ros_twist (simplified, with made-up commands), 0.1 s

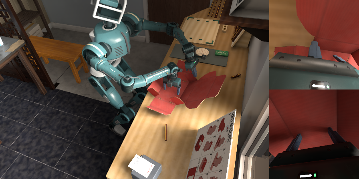R 519 -34 15, 0 1 -100, 100 0 0, 90. L 625 104 94, 34 -1 -94, -1 -100 0, 0. Base. Camera 955 -978 1145, -43 53 -73, 83 54 -10

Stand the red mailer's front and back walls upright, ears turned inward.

right_twist: {linear: {x: 0.000, y: 0.000, z: 0.000}, angular: {x: 0.00, y: 0.00, z: 0.00}}
right_gripper: {position: 0.090}
left_twist: {linear: {x: -0.076, y: -0.006, z: 0.004}, angular: {x: 0.00, y: 0.00, z: 0.00}}
left_gripper: {position: 0.000}
cmd_vel: {linear: {x: 0.000, y: 0.000}, angular: {z: 0.00}}
